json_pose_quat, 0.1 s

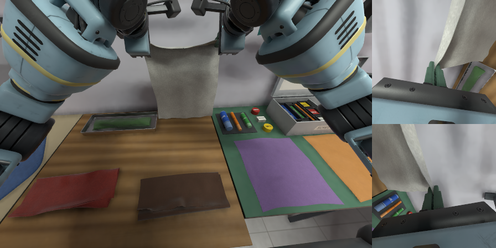R 664 -145 1116, 86 -1 -51, 51 -2 86, 2. L 666 73 1115, 86 1 -51, -51 1 -86, 2. Base. Head -5 45. Camera 225 -7 1212, 70 -6 -71, -9 -100 0
{"right": {"position": [0.664, -0.145, 1.116], "rotation": [0.350, 0.622, 0.607, 0.348], "gripper": 0.002}, "left": {"position": [0.666, 0.073, 1.115], "rotation": [0.355, -0.611, 0.618, -0.345], "gripper": 0.002}, "base": [0.000, 0.000, 0.000], "head": [-0.086, 0.787]}

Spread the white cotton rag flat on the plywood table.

{"right": {"position": [0.655, -0.146, 1.105], "rotation": [0.344, 0.626, 0.612, 0.341], "gripper": 0.001}, "left": {"position": [0.657, 0.074, 1.104], "rotation": [0.346, -0.616, 0.622, -0.338], "gripper": 0.000}}
